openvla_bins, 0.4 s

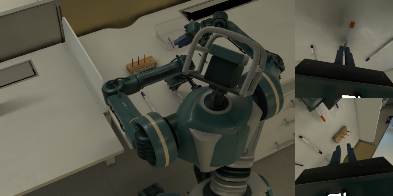R 133 -230 1891, -74 36 56, -67 -31 -68, 20. L 117 -45 1930, -15 40 90, -86 39 -32, 8. Base. Camera 1466, 0 -66 -76

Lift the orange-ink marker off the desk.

114 153 103 128 128 128 46 95 127 102 109 112 40 0 128 128 128
